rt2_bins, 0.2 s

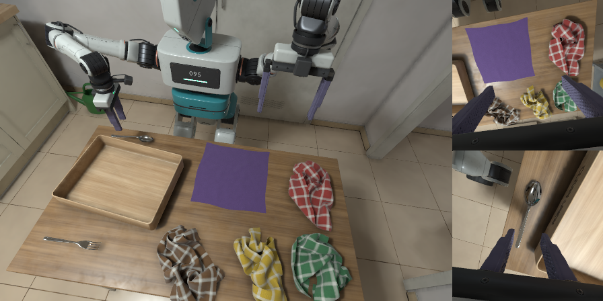R 359 -259 111, 0 0 -100, 98 18 0, 50. L 433 331 368, 15 0 -99, 0 100 0, 128. Base. Camera 921 218 800, -59 -5 -80, -16 99 6

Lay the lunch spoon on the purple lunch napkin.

0 120 137 126 127 127 105 156 128 128 128 128 128 128 0 128 128 128
